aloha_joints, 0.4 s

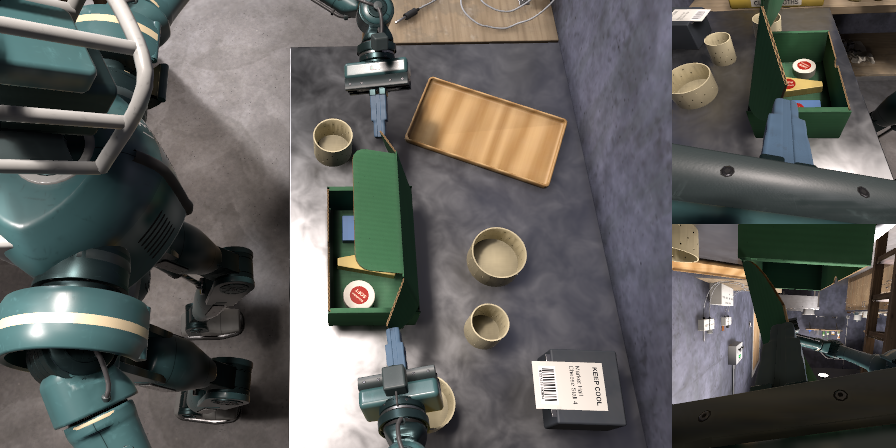R joints 53 62 -57 93 -41 65 -95, 465 -186 1026, 1 93 -37, -96 -9 -26, 0. L joints 84 65 -98 93 -22 57 -107, 467 184 1025, 2 -93 -38, -97 8 -24, 0. Torso joints 420. Base. Camera 363 -421 1971, 2 41 -91, 100 -3 1
[1.460, 1.127, -1.710, 1.624, -0.376, 1.001, -1.875, 0.00, 0.930, 1.080, -0.998, 1.625, -0.715, 1.137, -1.656, 0.00, 0.420, 0.000, 0.000, 0.000]

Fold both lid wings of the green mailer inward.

[1.436, 1.155, -1.717, 1.791, -0.412, 0.868, -1.842, 0.00, 0.879, 1.107, -1.012, 1.786, -0.747, 1.007, -1.612, 0.00, 0.420, 0.000, 0.000, 0.000]
